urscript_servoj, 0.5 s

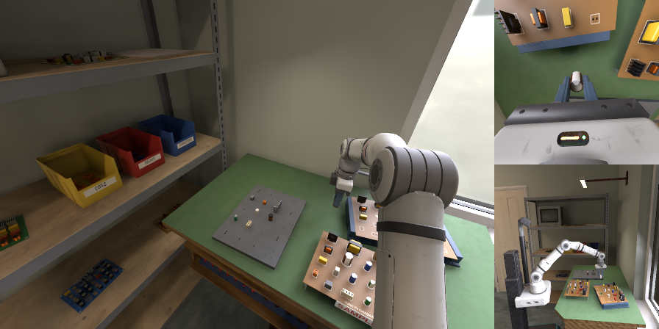R joints -2 41 75 1 64 -84, 699 28 101, 0 1 -100, -100 7 0, 23. Torso joints 407. Base. Camera 9 176 659, 80 25 -54, 30 -96 0
servoj([-0.0398, 0.7131, 1.3150, 0.0152, 1.1138, -1.4674])
rq_move(201)
set_torso([0.407])
set_base([0.000, 0.000, 0.0000])

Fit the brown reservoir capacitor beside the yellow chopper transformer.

servoj([0.0738, 0.7488, 1.2262, 0.0073, 1.1640, -0.8199])
rq_move(252)
set_base([0.000, 0.000, 0.0001])
